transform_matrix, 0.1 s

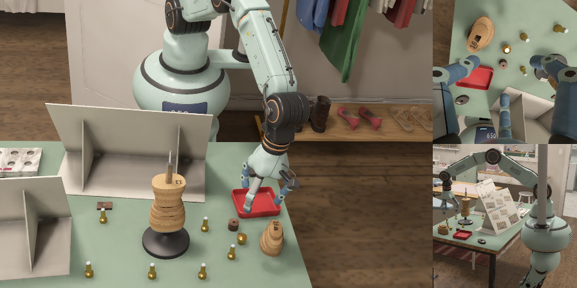R 605 133 158, -1 -11 -99, -10 -99 11, 83, tips 0 -49 146, 43 25 146, -43 24 146. Base. Camera 1527 -155 991, -80 15 -58, 12 99 9
matrix: 0.995 -0.100 -0.011 0.605 -0.100 -0.989 -0.111 0.133 0.000 0.112 -0.994 0.158; gripper: 0.083; thumb: 0.000 -0.049 0.146; index: 0.043 0.025 0.146; middle: -0.043 0.024 0.146
base: 0.000 0.000 0.000

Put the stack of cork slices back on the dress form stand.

matrix: 0.987 -0.161 -0.002 0.611 -0.161 -0.986 -0.046 0.168 0.005 0.046 -0.999 0.131; thumb: 0.000 -0.050 0.146
